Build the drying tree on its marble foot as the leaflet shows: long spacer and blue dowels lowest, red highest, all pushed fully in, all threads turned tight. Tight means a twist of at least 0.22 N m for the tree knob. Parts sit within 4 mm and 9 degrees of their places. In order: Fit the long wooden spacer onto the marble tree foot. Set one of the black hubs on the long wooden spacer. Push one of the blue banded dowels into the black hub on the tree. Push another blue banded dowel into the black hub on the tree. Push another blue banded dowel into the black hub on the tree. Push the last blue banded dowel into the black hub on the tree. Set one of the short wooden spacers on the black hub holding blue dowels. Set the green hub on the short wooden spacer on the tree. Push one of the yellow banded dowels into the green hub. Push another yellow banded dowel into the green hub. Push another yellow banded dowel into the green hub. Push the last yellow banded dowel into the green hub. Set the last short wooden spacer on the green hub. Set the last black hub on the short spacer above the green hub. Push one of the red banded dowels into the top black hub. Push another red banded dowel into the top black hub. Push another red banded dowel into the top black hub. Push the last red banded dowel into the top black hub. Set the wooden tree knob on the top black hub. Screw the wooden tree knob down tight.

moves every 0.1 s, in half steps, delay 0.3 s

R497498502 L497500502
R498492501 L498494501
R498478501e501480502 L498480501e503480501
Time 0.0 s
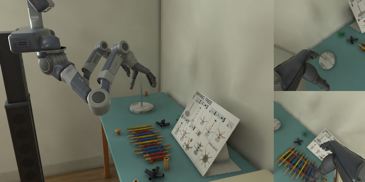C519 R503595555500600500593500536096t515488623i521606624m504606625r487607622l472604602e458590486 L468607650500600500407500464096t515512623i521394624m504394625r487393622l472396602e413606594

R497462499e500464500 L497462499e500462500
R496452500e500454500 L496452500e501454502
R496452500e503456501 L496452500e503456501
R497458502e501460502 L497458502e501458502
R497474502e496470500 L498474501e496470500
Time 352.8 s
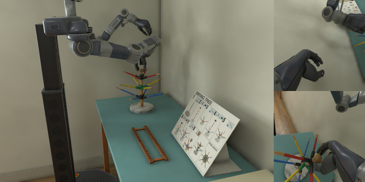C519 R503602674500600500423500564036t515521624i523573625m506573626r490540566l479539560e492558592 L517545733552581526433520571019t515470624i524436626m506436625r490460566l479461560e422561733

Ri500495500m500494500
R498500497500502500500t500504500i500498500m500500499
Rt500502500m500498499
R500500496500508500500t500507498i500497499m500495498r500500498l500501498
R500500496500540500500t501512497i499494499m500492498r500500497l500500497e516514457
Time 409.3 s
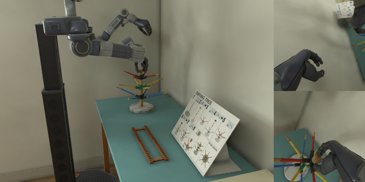C519 R502604675500600499576501565036t515521624i524573625m506572625r490540566l479539560e496556582 L517545733552582526433520571019t515470624i524436626m506436625r490460566l479461560e422561733

hold
hold
R496498498t500502500i500497500m500497500
R495498499t500504500i500495500m500495500
Rt500504500i500495500m500495500
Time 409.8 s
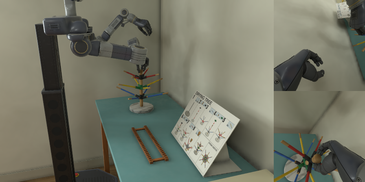C519 R502603675500600500550500586036t515521624i524573625m506572625r490540566l479539560e498557574 L517545733552582526433520571019t515470624i524436626m506436625r490460566l479461560e422561733

R496500498500502500500t500504500i500494500m500495500
Rt500504500i500494500m500497500
R498500497500508500500t500501500i500499500m500498499
R498500497500544500500t501507499i499497499m500496498r500500498l500500499
R498500497500584500500t502512497i499495498m500494497r500500497l500500497
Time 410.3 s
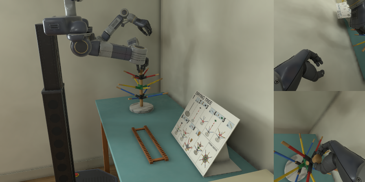C519 R502603675500600500551500586027t515525624i524567626m506567626r490540566l479539560e498557574 L517545733552582526433520571019t515470624i524436626m506436625r490460566l479461560e422561733

R498500497500602500500t502514496i499493497m500493497r500500497l501500497
R498500497499606498500i499493498r500500497
R499498498499606498500t505512497m500493498r500500497l501501498e455492600
R496498498499600498500t509512498r500500497l500500498
R496498498499562498500r500500497l500500498
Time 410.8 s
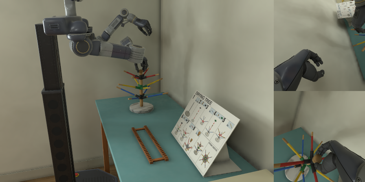C519 R502603675499600500591500541025t511527624i524566625m506567625r490540563l479539557e495558584 L517545733552582526433520571019t515470624i524436626m506436625r490460566l479461560e422561733

R496500500500522500500t510512497r500500497l500500498
R498500497
Rt509512497i498493498r500501498l500501498
hold
hold
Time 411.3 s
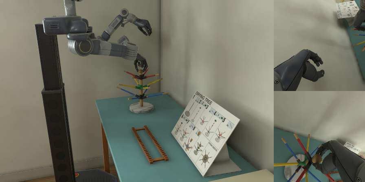C519 R502603675500600500599500484024t511527624i525566625m506566625r490540559l479540554e486557601 L517545733552582526433520571019t515470624i524436626m506436625r490460566l479461560e422561733

Rt504506499i499496499m500497499
Rt499500500i501500500m500499500r500499501l500500501
R496500498500502500500t500498500i500501500m500501500
Rt500497500i500503500m500503500
Rt501496500i499504500m500504500
Ri500503500
Rt500499500i500502500
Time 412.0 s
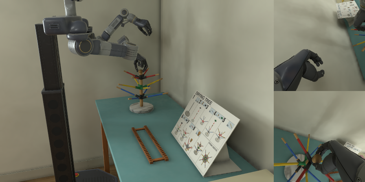C519 R502603675500600500599500484027t511525624i525567625m506567625r491540558l478541553e486557602 L517545733552582526433520571019t515470624i524436626m506436625r490460566l479461560e422561733

Rt501500500i500502500m500502500r500500502l500500502
Rt502499501i499502500r500500503l500500503
Ri499501500r500499503l500500503
Rr500500502
R499498498t501500500r500500502l500500502
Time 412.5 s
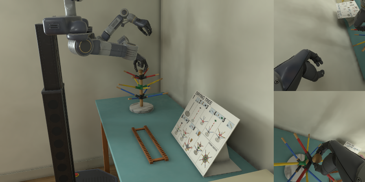C519 R502603675500600500599500484035t512522624i525572625m506572625r491540559l478541554e486557602 L517545733552582526433520571019t515470624i524436626m506436625r490460566l479461560e422561733

Rt501500500r500500502
Rr500500502
Rr499501503l501499502
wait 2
R498498497500480500500l500499501
R498498497500446500500e530498454
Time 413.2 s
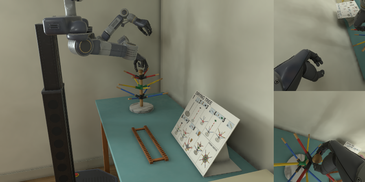C519 R502603675500600500599500484037t515521624i524573625m506573625r490540565l479540559e486557602 L517545733552582526433520571019t515470624i524436626m506436625r490460566l479461560e422561733

R500500496500424500500
R500498496501418502500
R498498497501418502500e531504427
R497498499500418500500
R497498499502436499500
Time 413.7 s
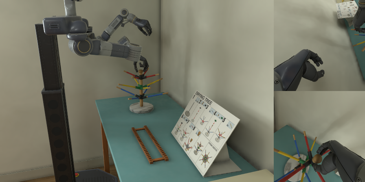C519 R502603675500600499597500526037t515521624i524573625m506573625r490540566l478539560e491557593 L517545733552582526433520571019t515470624i524436626m506436625r490460566l479461560e422561733

R499498498503470501500
hold
hold
hold
Rt500506500i500495500m500495500
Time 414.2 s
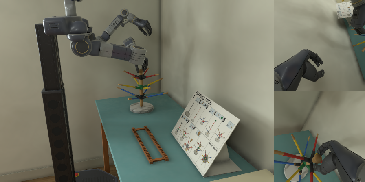C519 R502603675500600500571500570037t515521624i524573625m506573625r490540566l478539560e497558579 L517545733552582526433520571019t515470624i524436626m506436625r490460566l479461560e422561733

hold
Rt500505500i500495500m500495500
R498498497500502500500t500500499i500495500m500495500
Rt500499500i500499500m500497500
Rt501512497i499495498m500495498r500500499l501500499
R498500497500502500500t502524493i498490497m499491496r500500497l501500497
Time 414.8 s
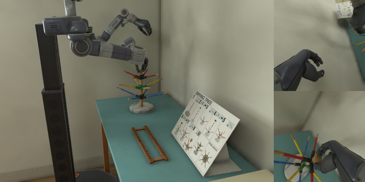C519 R502603675500600500571500570028t515525625i524568626m506568626r490540566l478539560e497559578 L517545733552582526433520571019t515470624i524436626m506436625r490460566l479461560e422561733

R498500497500504500500t503532489i498486496m499487494
R498498497500514500500r500500497l501500497
R499498498500526500500m500486494r500500497l501500497e496490521
R499498498500530500500i498486495
R500498496499532498500t506529489r500500497l500500498
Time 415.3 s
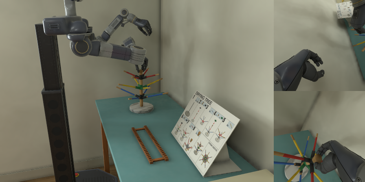C519 R502603675500600500574500568024t514527624i524566625m506566625r490540563l479539557e496559579 L517545733552581526433520571019t515470624i524436626m506436625r490460566l479461560e422561733

R500498496499532498500t508529489i498487496r500501497l500500498
R500498496500532500500
R500498496500532500500t511529490r500501498l500501498
R500498496500532500500
R500498496500532500500
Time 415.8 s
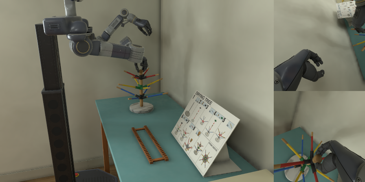C519 R502603675500600500588500547023t510528624i525565625m507567625r490540559l479539554e495557585 L517545734552582526433520571019t515470624i524436626m506436625r490460566l479461560e422561733

R498500497500530500500t513529490r500501499l500501499
R498500497499520498500
Rt514529489i496487496r500501499l500501499
R498500497500502500500
hold
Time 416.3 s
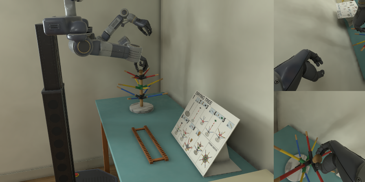C519 R502603675500600500598500519023t510528624i525565625m507567625r490541557l478541552e492558592 L517545734552582526433520571019t515470624i524436626m506436625r490460566l479461560e422561733

Rt515529489m499485494r499501499l500501500
hold
hold
Rt508515496i498493498m499492497
Rt499500500i500499500m500499500r501500500l500499500
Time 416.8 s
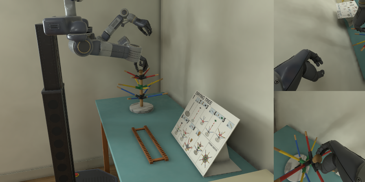C519 R502603675500600500598500518023t510528624i525565625m507567625r490542556l478542551e491558593 L517545733552582526433520571019t515470624i524436626m506436625r490460566l479461560e422561733

Rt500499500i500501500m500501500
Rt500498500i500503500m500503500
Rt501497500i500504500m500504500
R498498497t502494500i499506500m500506500r500499502l501500501
Rt504495500i499505500m500503500r500497504l502498503e501492502
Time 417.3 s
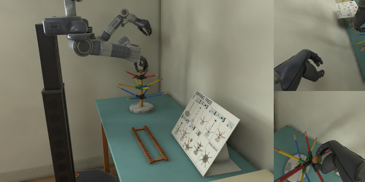C519 R502603675500600500598500517027t509526624i525567625m507569625r490543556l477541551e491558593 L517545734552582526433520571019t515470624i524436626m506436625r490460566l479461560e422561733

Rt504498500i499502500r500498506l501498505
R499498498m500499500r499499504l500499503
Rl500500502
Rt501500500r500500502l500500502
hold
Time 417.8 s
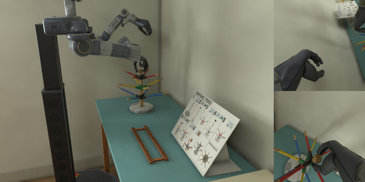C519 R502603675500600500599500517038t513520624i524573625m507574625r491540560l479539554e491557593 L517545733552582526433520571019t515470624i524436626m506436625r490460566l479461560e422561733

Rr500500502l500500502
Rr500500502
Rr500500502l501500502
Rr500500502
hold
Rt500504500i500495500m500495500
hold
R500498496500502500500t500504500i500495500m500495500
Rt500503500i500495500m500495500
Rt500499500i500499500m500494500
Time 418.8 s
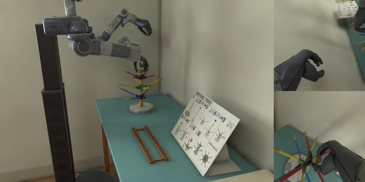C519 R502603675500600500599500517035t515521624i524571625m507572625r490540566l479539559e491557593 L517545733552582526433520571019t515470624i524436626m506436625r490460566l479461560e422561733

Rt501505499i499497499m499497499
R496500498500502500500t502519495i499491497m499492496r500500498l500500498
Rt503530490i498486495m499487493r500500497
R496498498500508500500r500500497l501500497
R498498497500518500500t503528490i498485495m500486494r500500497
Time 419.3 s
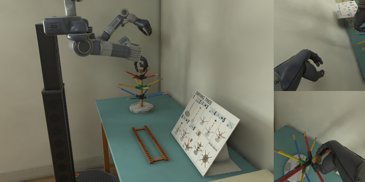C519 R502603675500600500599500516027t515524624i524566625m506566626r490540566l479539559e491557593 L517545733552582526433520571019t515470624i524436626m506436625r490460566l479461560e422561733

R498498497500526500500t504529489i498484495m499485494r500500497l501501498
R498498497500528500500t505531488i497483495m499483493r500500497l500500498
R497498495500530500500i497484495r500500497l500500498
R497498495502530499500t508531488l500500498
R497498495500530500500r500501497l500501498
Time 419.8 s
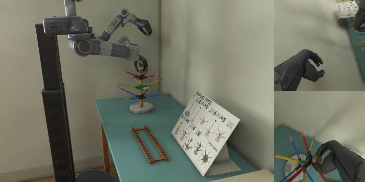C519 R502603675500600500600500504024t513527624i524565625m507566625r490540562l479539556e489557597 L517545734552582526433520571019t515470624i524436626m506436625r490460566l479461560e422561733

R497498495500530500500
R496498493500524500500t512531488l500501498
Rt514531488r499501499
hold
hold
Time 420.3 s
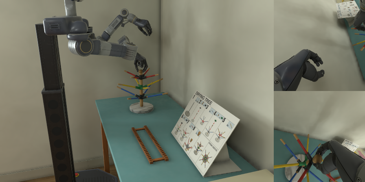C519 R502603676500600500597500475022t508528623i525564625m507567625r490541557l479540552e485557603 L517545734552582526433520571019t515470624i524436626m506436625r490460566l479461560e422561733

Rt515531488r500502499l500501500
hold
Rt516532487i496485494m499482492
hold
Rt517532487i496484494
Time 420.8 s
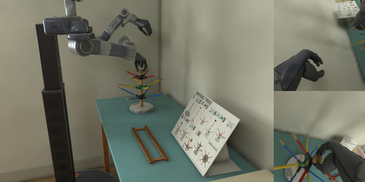C519 R502603675500600500596500473022t509528623i525564625m507567625r490542556l478541551e484557604 L517545733552582526433520571019t515470624i524436626m506436625r490460566l479461560e422561733

Rt509517496i498492498m499491497
Rt499500500i500499500m500499500
Rt499499500i500501500m500501500
Rt500498500i500502500m500503500
Rt500497500i500503500m500503500
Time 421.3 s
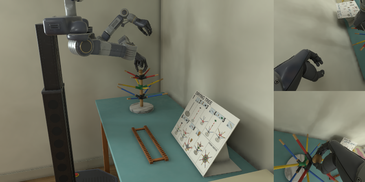C519 R502603675500600500596500473024t510527624i525565625m507567625r490543556l478542551e484557604 L517545733552582526433520571019t515470624i524436626m506436625r490460566l479461560e422561733

R498500497t502494500i500505500m500505500r500499502l500499501
Rt504495501i499506500r500500504l500500503
Rt504497501m500501500r500499504l500499503
Rt503500501i499501500l501498506
Rt502501500r500497504
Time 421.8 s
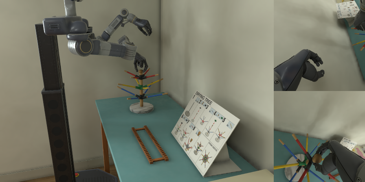C519 R502603675500600500596500472035t510522624i525570625m507573626r490542557l478541552e484557604 L517545733552582526433520571019t515470624i524436626m506436625r490460566l479461560e422561733

Rr500498504l500500503
Rt501500500r500499505l500500502
Rr500500502
Rr500500502
hold
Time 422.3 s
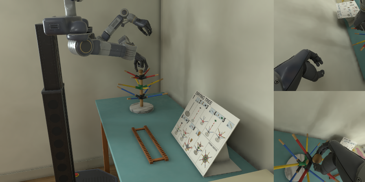C519 R502603675500600500596500472037t514521624i524573626m507573626r490540563l478540558e484557604 L517545733552582526433520571019t515470624i524436626m506436625r490460566l479461560e422561733

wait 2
R498498497500492500500e505492497
R499498498500458500500e526494466
R501498497500422500500
R499500494500406500500
R497498495500402500500e541502414
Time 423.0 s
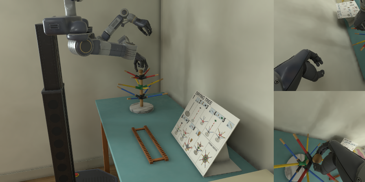C519 R502603675500600500598500479037t515521625i524573626m507573626r490540566l478539559e485556604 L517545734552582526433520571019t515470624i524436626m506436625r490460566l479461560e422561733

R498498497500402500500
R497498499503408501500
R497498499503442501500
hold
hold
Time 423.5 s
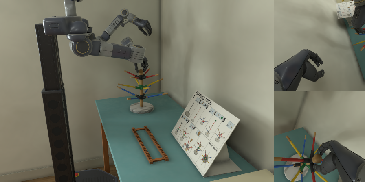C519 R502603675500600499584500555037t515521625i524573626m507573626r490540566l478539559e495557583 L517545733552581526433520571019t515470624i524436626m506436625r490460566l479461560e422561733

hold
Rt500505500i500495500m500495500
Rt500506500m500494500
Rt500506500i500494500m500494500
R498498497500502500500t500501500i500494500
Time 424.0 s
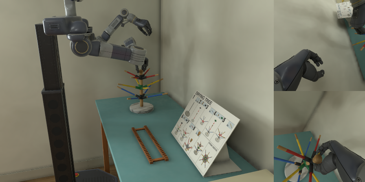C519 R502603675500600500567500574037t515521625i524573626m507572626r490540566l478539559e497559577 L517545734552582526433520571019t515470624i524436626m506436625r490460566l479461560e422561733

Ri500494500m500499499
R499500498500502500500t501509498i499497499m499495498
R498500497t502523494i498491497m499489496r500500498l501500498
R497498495500504500500t503528491i498489496m499487495r500500497
R498498497500514500500r500500497l501500497e499492510
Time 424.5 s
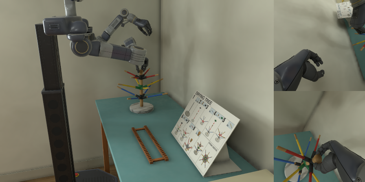C519 R502603675500600500568500573028t515524625i524566626m507568626r490540566l478539559e497559577 L517545734552582526433520571019t515470624i524436626m506436625r490460566l479461560e422561733

R499498498500524500500i498487496m500486495r500500497
R499498498500528500500t504527491i498487496m500485495r500500497l501500498
R500498496500530500500t505531488i498486495m499484493r500500497l500500498
R500498496499530498500t507534486i497485494m499482492r500500497l500500498
R500498496499532498500t509535485i497484494m498480491r500500497l500500498
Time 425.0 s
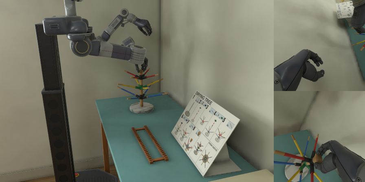C519 R502603675500600500577500564024t513527624i524565625m507567626r490540562l479539556e496558579 L517545733552582526433520571019t515470624i524436626m506436625r490460566l479461560e422561733

R500498496500532500500t511535486r500501497l500501498
R500498496500528500500t513535486i497485495l500501498e492492526
R499498494500518500500
Rt516535485r499501499l500501499
hold
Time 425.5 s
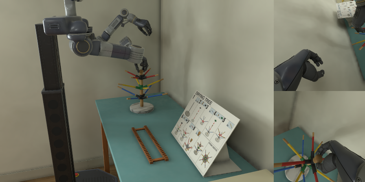C519 R502603675500600500591500541022t507528624i525563625m506568626r490540558l479540553e494558586 L517545734552582526433520571019t515470624i524436626m506436625r490460566l479461560e422561733

hold
Rt517534485i496484494r500502499
hold
hold
Rt509518495i498492497m501489496
Rt499500500i500499500m500499500r500499500
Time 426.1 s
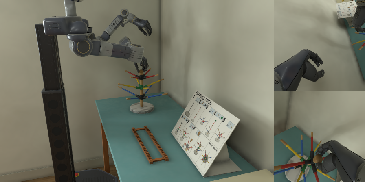C519 R502603675500600500593500536022t508529624i525563625m505568626r490541556l478541551e494557588 L517545734552582526433520571019t515470624i524436626m506436625r490460566l479461560e422561733

Rt500499500i500501500m500501500
Rt500498500i500503500m499502500
Rt501497500i499504500m499503500
Rt502492500i499507500m500507500r500499502l500499501
Rt504494500i499507500m501505499r500499504l500499504
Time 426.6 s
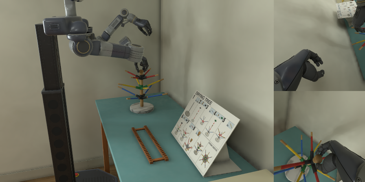C519 R502603675500600500593500536026t508526624i526565625m505569626r490542556l478541551e494557588 L517545734552582526433520571019t515470624i524436626m506436625r490460566l479461560e422561733

Rt505497500i499504500m502500499l500499503
Ri499501500r500499506l501499505
Rt503501500i499499500l501499504
Rr500500504l501499504
Rr500500502l500500502
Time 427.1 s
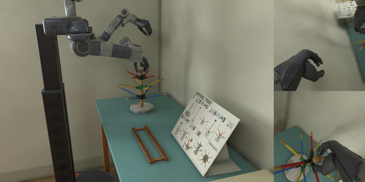C519 R502603675500600500593500535039t512520624i524573625m506574625r490541560l478540555e494557588 L517545733552582526433520571019t515470624i524436626m506436625r490460566l479461560e422561733

Rr500500502
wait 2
R501498497t501504500i500495500m500496500
R503498493500502500500
Ri500495500m500496500
Rt500503500i500495500m500496500
Ri499500500m500496500
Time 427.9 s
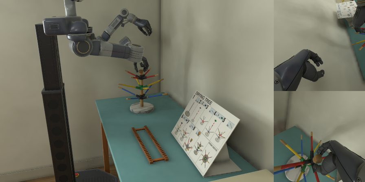C519 R502603675500600500593500536035t515521624i524571625m506572625r490540566l478539559e494557588 L517545733552582526433520571019t515470624i524436626m506436625r490460566l479461560e422561733

R496500498500502500500t500498500i500501499m500495500
Rt500505499i499495499m500498499
R496500498500504500500t501518495i499488497m500493496r500501498l501500498
R496498498500514500500t503529490i498483495m499487494r500500497
R498498497500524500500t504533487i498482494m499484493r500500497l501500497
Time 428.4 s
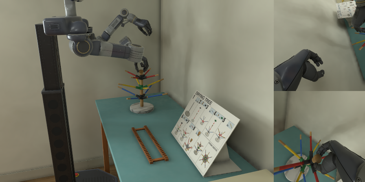C519 R503603674500600500594500534028t515524624i523568625m506567626r490540566l478539559e494557588 L517545733552582526433520571019t515470624i524436626m506436625r490460566l479461560e422561733

R498498497500530500500t504527491i498484495m499486495r500500497
R498498497500532500500t506530489i497483495m500485494r500500497l500500498
R498498497500532500500t507531488i497483494m500484494r500500497l500500498
R498498497500532500500r500500497l500500498
R497500495500532500500t510531488l500501498e484492531
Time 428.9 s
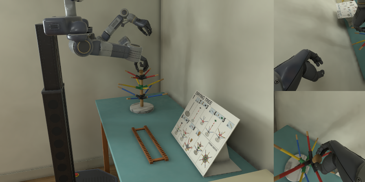C519 R503603675500600500599500516023t512527623i525565625m506566624r490540562l479539556e492557592 L517545734552582526433520571019t515470624i524436626m506436625r490460566l479461560e422561733

R497500495500530500500t512531488m498483493r500501497l500501498
R497498495499518498500
Rt515531488l500501498
Rt517531488r499501499
hold
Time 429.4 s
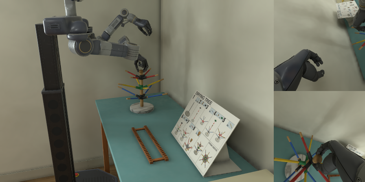C519 R503603675500600500599500489022t507528623i525563625m506567625r490540558l479540553e488556599 L517545734552582526433520571019t515470624i524436626m506436625r490460566l479461560e422561733

hold
Rt518532487i495484494r500502499l500501500
hold
hold
Rt510517495i498491497m500491497
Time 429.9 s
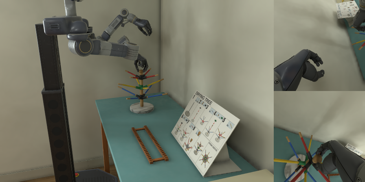C519 R503603675501600500599499489022t508528623i526563625m505566625r490541557l478541551e487556600 L517545733552582526433520571019t515470624i524436626m506436625r490460566l479461560e422561733

Rt499500500i501499500m501500500r500499500l500499500
Rt500499500i501501500m500502500
Rt500498500i500502500m500503500
Rt500497500i500503500m499503500
Rt502494500i499505500m500505500r500499502l501500501
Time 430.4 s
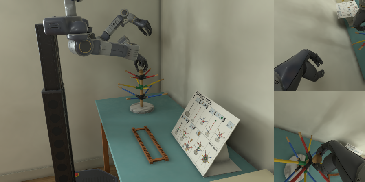C519 R503603675501600500599499488024t508526623i526565625m506567625r490542556l478542551e487556600 L517545733552582526433520571019t515470624i524436626m506436625r490460566l479461560e422561733

Rt504495501i499506500m500503500r500499504l501498503
Rt505497501i498504500m501502500l501498505
Rt504500501r500499506l500499503
Rl500500502
Rt502501500r500500504l500500502
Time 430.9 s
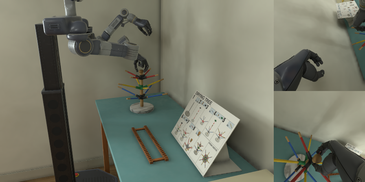C519 R503603674501600500599499488037t511521624i525572625m505573625r490541559l478540553e487556600 L517545733552582526433520571019t515470624i524436626m506436625r490460566l479461560e422561733

Rt501500500r500500502
Rr500500502l500500502
hold
Rl501500502
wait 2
Rt500495500i500504500m500505500
hold
